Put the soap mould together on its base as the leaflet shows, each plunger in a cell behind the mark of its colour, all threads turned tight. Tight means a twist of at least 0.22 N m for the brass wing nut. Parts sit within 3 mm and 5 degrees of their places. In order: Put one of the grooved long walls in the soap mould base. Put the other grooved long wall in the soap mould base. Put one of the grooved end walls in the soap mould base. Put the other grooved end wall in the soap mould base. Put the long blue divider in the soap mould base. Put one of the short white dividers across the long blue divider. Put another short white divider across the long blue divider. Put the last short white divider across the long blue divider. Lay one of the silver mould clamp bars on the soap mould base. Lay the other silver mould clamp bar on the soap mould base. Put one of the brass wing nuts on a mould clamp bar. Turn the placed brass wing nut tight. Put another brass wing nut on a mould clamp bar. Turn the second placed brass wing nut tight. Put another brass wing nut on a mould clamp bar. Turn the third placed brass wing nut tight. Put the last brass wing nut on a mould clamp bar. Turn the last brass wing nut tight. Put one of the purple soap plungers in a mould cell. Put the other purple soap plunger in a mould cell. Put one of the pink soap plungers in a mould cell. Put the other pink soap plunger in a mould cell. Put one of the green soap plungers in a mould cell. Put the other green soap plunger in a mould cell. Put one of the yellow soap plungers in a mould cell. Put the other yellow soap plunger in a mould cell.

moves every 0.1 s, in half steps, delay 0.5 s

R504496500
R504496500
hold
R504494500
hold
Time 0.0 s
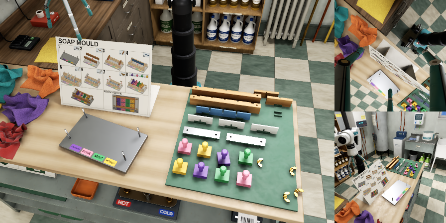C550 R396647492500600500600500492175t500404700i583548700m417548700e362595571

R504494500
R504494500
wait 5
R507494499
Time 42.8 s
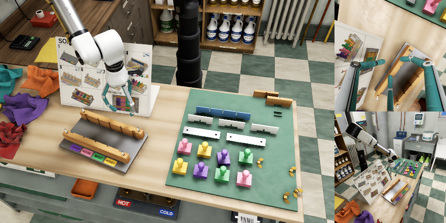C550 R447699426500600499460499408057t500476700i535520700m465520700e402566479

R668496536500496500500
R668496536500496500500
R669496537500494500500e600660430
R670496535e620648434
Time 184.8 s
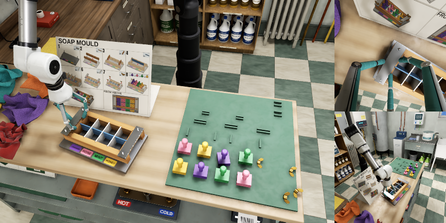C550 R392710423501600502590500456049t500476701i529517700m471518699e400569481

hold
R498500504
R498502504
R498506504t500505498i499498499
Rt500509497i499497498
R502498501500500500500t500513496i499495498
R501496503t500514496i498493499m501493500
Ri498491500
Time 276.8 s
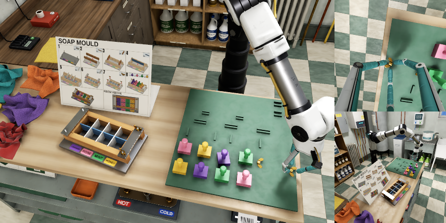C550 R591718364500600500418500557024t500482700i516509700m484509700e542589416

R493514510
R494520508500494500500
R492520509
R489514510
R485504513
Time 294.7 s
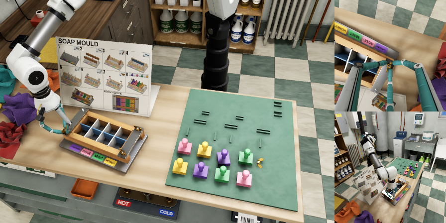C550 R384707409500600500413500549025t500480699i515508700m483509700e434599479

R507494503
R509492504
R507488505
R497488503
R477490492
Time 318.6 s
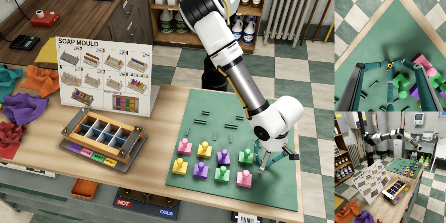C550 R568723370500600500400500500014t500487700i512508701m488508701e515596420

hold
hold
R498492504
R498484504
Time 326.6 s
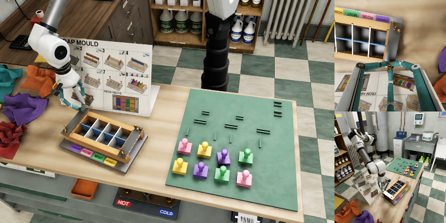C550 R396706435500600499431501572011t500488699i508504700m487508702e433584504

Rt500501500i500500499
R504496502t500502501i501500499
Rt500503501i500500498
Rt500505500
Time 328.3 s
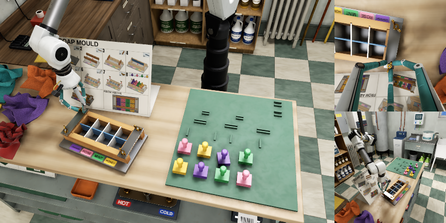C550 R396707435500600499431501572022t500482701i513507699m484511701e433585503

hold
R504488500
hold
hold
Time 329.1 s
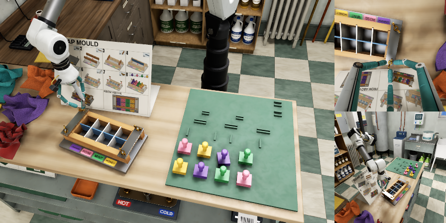C550 R397701435500600499431501572024t500481700i516509699m484510700e434581505

R503518503502474501500
R504522502
R504522502
R504520500500496500500
R504514502
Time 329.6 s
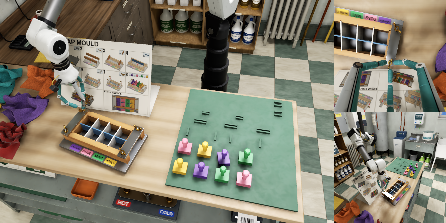C550 R397701435500600499428501570024t500481700i516509699m484510700e434582505

R504508500
hold
hold
hold
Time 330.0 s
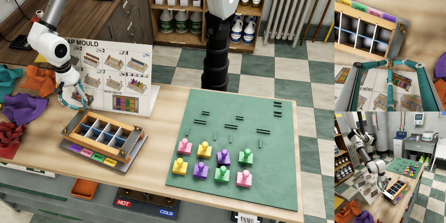C550 R397705436500600500421500561024t500481700i516509699m484510700e433584505

Rt500508500i493496500m507496500
hold
Ri493496500m507496500
Rt500504499i494496500m505496500
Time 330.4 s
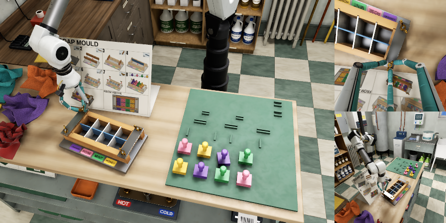C550 R397707436501600500420500561024t500481700i516509699m484510700e432585505

R502498501t500506498i492494499m508494499
Rt500508497i491493497m509493497
Rt500510496i489492495m511492495
Rt500512496i490493496
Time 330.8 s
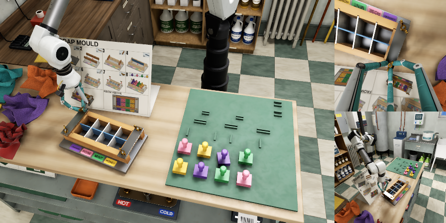C550 R397707436500600500420500561013t500487700i511507700m489507700e432585505

Rt500513496
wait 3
R504500502
hold
R504502502
hold
hold
Rt500501500i499499499m501499499
Rt500499500i499500500m500500501
Ri501500500m499500500
Rt500499500i501500500m499500500
Rt500499500i502501500m498501500
Rt500498500i502501500m497501500
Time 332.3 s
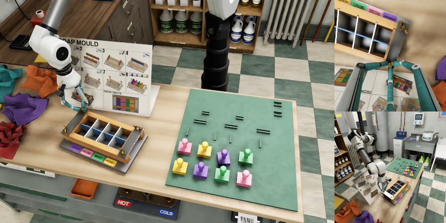C550 R397707436500600500420500561011t500487700i509506701m490506700e432586505

Rt500492499i508504499m493504499
Rt500488500i511506499m490506499
Rt500488500i511506499m489506499
Rt500495500m493503500
Rm497501500
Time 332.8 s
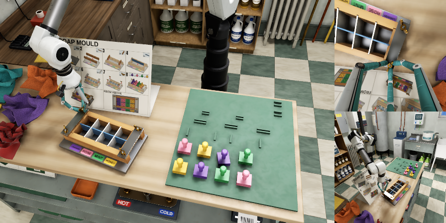C550 R397708436500600500420500561016t500485700i512507701m488507701e432586505

hold
R504494502
R504492500
R504490500
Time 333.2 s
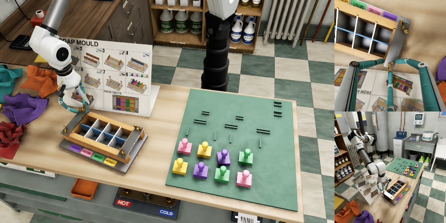C550 R397708436501600500420500561042t500471700i523514700m477514700e432586504

R502488501
R490488498
R472490490
R457494494
R446496509
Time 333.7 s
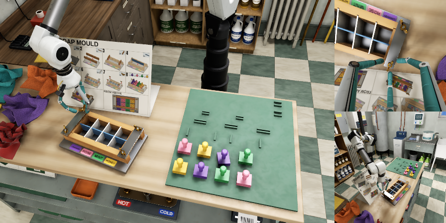C550 R397707436500600500420500561044t500471700i525514700m475514700e432586505

R453498532
R471498553
R496496559
R522498555501500503500t500504499
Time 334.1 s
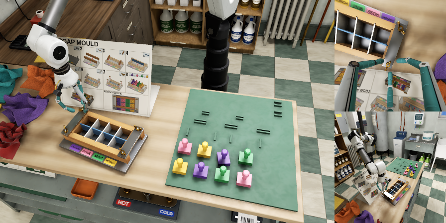C550 R394706435501600500420500561044t500471700i525514700m475514700e432586504

R544498534t500505499
R557498509
R554498480t500501500
R536498457
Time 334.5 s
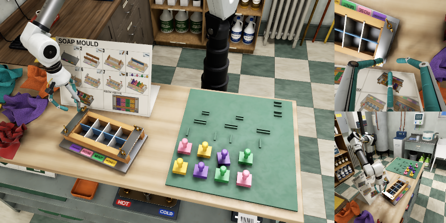C550 R387706439501600500420501561046t500468700i525514700m475514700e431589506

R511498446t500495501
R483498449t500493502
R462498466t500492502
R448500488t500492502
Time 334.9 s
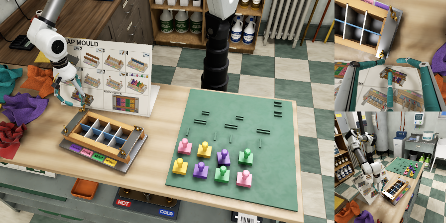C550 R393706444500600500421500561041t500476699i525514700m475514700e432585511

R451502512t500494501
R467500540
R494498554t500504499
R523496553t500506499
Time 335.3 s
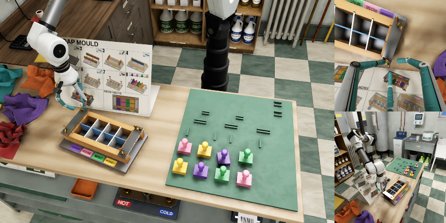C550 R394706438500600501420500560041t500476699i525514700m475514700e432585506

R545496537t500507499
R561496516t500507499
R558496486
R542498459t500498500
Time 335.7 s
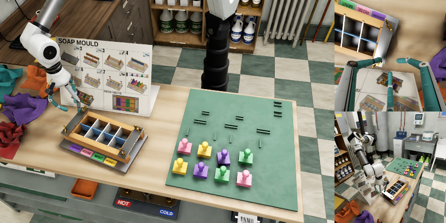C550 R387707439500600500420500560049t500464701i525514700m475514700e431589505

R514498447t500495501
R486500448t500493501
R464500463t500493501
R449498487
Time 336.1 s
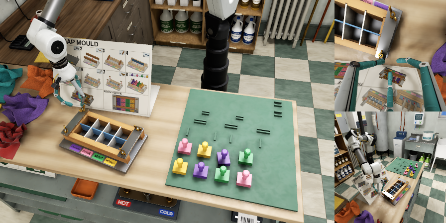C550 R392706444500600500421500561041t500476699i525514700m475514700e432585511

R451498513t500499500
R465498539t500502500
R490498552t500504500
R518496554t500506499
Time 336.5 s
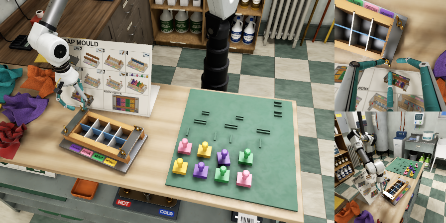C550 R394706438500600501420500560044t500472699i525514700m475514700e432585506

R542496540t500508499
R557496518t500506499
R558496492
R545498463
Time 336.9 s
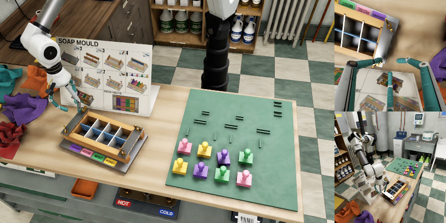C550 R387707439500600500420500560048t500465700i525514700m475514700e431589505

R518498449t500496501
R491500446t500494501
R467500460t500493501
R450500480t500493501
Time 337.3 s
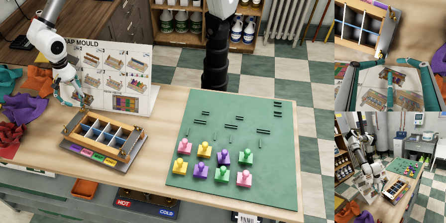C550 R392707444500600500421500561041t500476699i525514700m475514700e432585510

R448500508
R461498535
R487496551t500504500
R515496555t500506500
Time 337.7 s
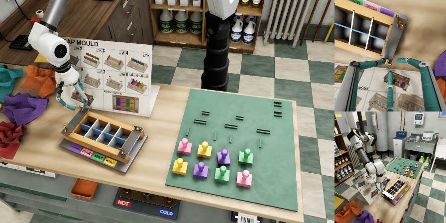C550 R394707438500600501420500560042t500475699i525514700m475514700e432585506

R538496543t500508499
R556496522t500507499
R558498497t500505499
R547496466
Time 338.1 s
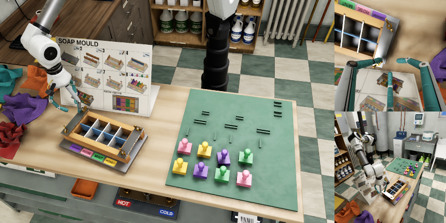C550 R387707439500600500420500560049t500465700i525514700m475514700e431589505

R522498449t500497501
R495498446t500494501
R471500457t500493501
R454500480t500492501
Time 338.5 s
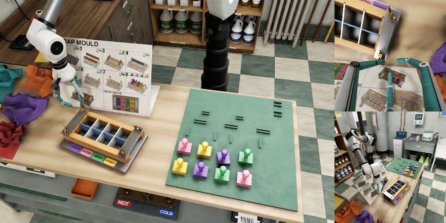C550 R392707444500600500421500561041t500476699i525514700m475514700e432585510

R460502491t500493501
R481500498
R508498497t500502500
R527498499t500504500
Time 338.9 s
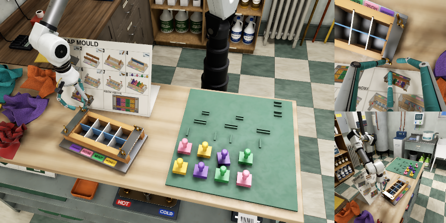C550 R394707439500600501420499561041t500477699i525514700m475514700e433584506

R530498500t500505500
R525498502
hold
hold
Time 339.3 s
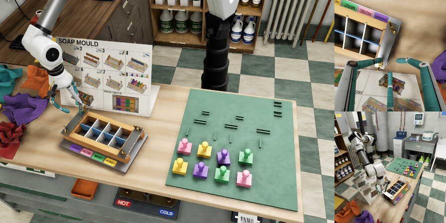C550 R389707436500600500420500560048t500466700i525514700m475514700e431589503

hold
hold
R504498500t500507500i495497500m506497500
R505498498t500512500i490494500m510494500
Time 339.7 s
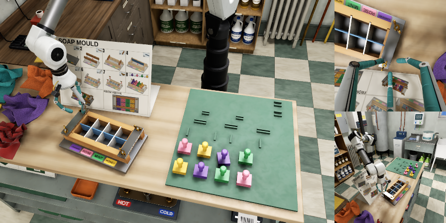C550 R393708436500600500420500561044t500472700i525514700m475514700e432587504

R508498497t500505498i494497498m506497498
R508498497t500509496i489494496m511494496
R510496498t500515494i482490492m518490492
R510496498t500518493i479488491m521488491
R510496498t500517495i485491494m515491494
R509496500500506500500t500516496i488494496
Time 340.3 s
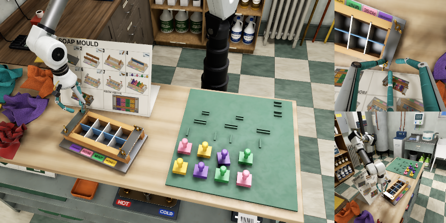C550 R393708436500600500420500561032t500477700i520511700m481511700e432586504

R508496501500542500500
R507498505500582500500t500513496i490496497m510492496
R505498509500614500500t500508498i495498499m505495499
R504498511500630500500t500504500i499501501m499496501
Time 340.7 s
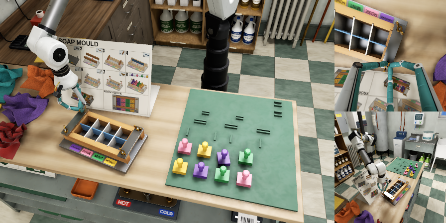C550 R394708435500600500420500561003t500486696i504501693m496503694e432586503

R506498511500636500500t500502500i501503502m496498502
R507498509500638500500t500501500i502504502m493499502
R509498508500638500500t500499500i503504501m492500502
R512498507500638500500i503504501m491500502
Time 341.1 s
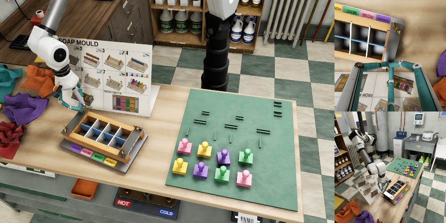C550 R395708435500600500432500573001t500489697i505501694m498505695e433584502

R513498506500636500500t500499500i503503501m490501503
R511498505499636502500i503502501
R511500505499636502500m495500502
R512498503500638500500t500501500
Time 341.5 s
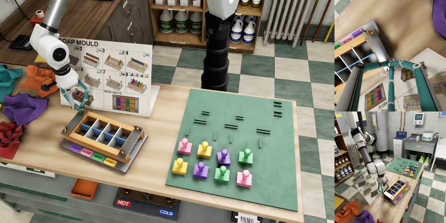C550 R395707436500600500497500600005t500488698i508503697m498506696e436579497

R511498500500638500500t500502500m496499501
R512500498500638500500t500503500i499500500m496498501
R510500498500638500500e529498438
R511500496500638500500i501500500m494498501e529502438
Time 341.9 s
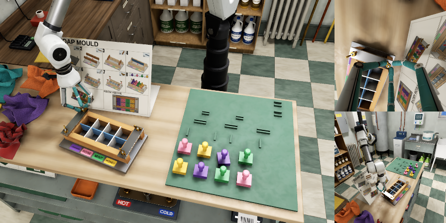C550 R397707437500600500566500575014t500484699i512507698m492508698e441573490

R509500495500638500500t500504499m492498501e530504437
R508500497500632500500t500504499e528508436
R507500499501596498500t500504499
R508500501501556498500t500504499i501501501m488496503
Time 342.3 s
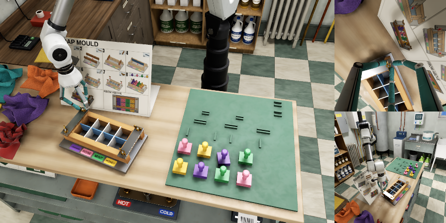C550 R398707437500600500600500509016t500482700i512507698m494510698e446569482

hold
Rm487495503
R504496502500500500500i499500500
hold
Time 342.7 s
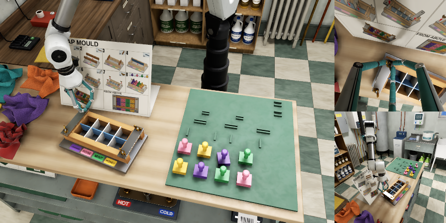C550 R398707436499600500580500440018t500481700i513507699m498512696e452567474

hold
hold
hold
R505496504500494500500m490500503
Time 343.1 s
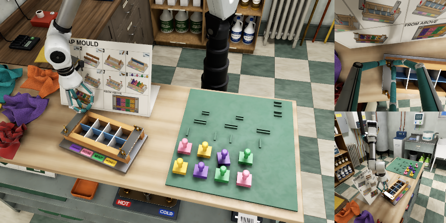C550 R398707435499600500563500423020t500480700i514508699m500512696e454567470

R507494505500488500500t500503499i501500500m489501503
R508486508500482500500t500500499i503501500m487502503
R510476507500478500500t500498499i505503500m485503503
R520464500500476500500t500497500i505503500m486502503
R533456490500474500500m488499502
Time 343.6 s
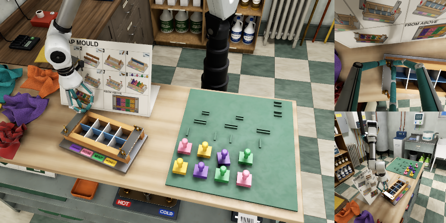C550 R398707435499600500564501423019t500480700i513508699m500512696e454567471

R556458472501474498500m491494501
R576462457501474498500m496496500
R600474441501474498500m500498500
R620484430500472500500
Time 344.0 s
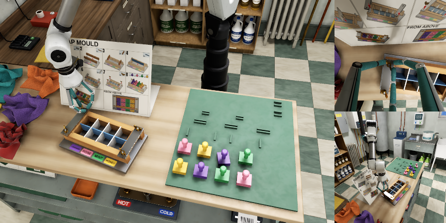C550 R398706436499600500570501428026t500478700i516509699m493516698e454566472

R635492421500472500500
R641494417500470500500
R641496417501470498500
R641498417501468498500
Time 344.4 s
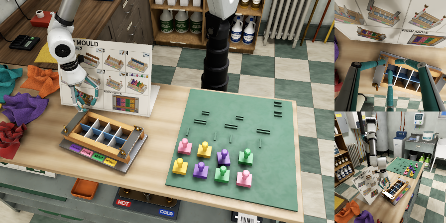C550 R405700432499600500579500439033t500477700i519511699m479511700e458561473

R641498417499470497500
R643498418498470499500
R643498418498470499500
R643498418499468497500
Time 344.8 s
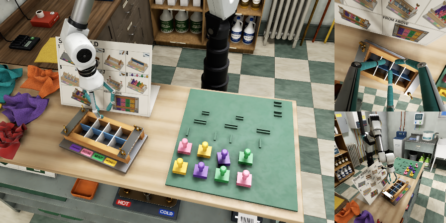C550 R425698420499600500587501451033t500477700i520511699m480511700e466556468

R641498417501468498500
R641496417499470497500
R640496419498470499500
R642496420498470499500
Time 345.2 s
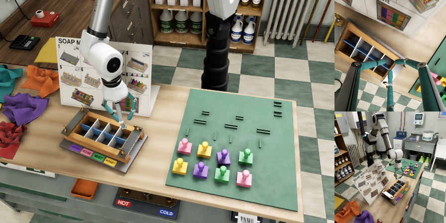C550 R447698407499600500594501467033t500477700i520511699m480511700e476555460

R642498420499470497500e543536447
R639498421501470498500e520546450
R633500425499470497500e517550451
R623504429499472497500e518554449
